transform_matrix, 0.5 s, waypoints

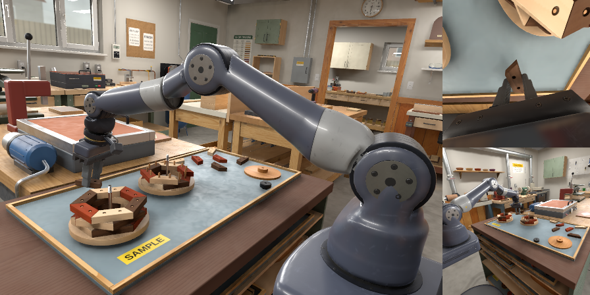R 752 151 947, 20 7 -98, -36 93 -1, 27. Base. Camera -10 536 1286, 60 -75 -27, -77 -64 7
matrix: -0.911 -0.357 0.204 0.752 -0.350 0.934 0.071 0.151 -0.216 -0.007 -0.976 0.947; gripper: 0.027
base: 0.000 0.000 0.000

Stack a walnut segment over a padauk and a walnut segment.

matrix: -0.586 -0.805 0.094 0.701 -0.792 0.593 0.144 0.057 -0.171 0.010 -0.985 0.981; gripper: 0.000
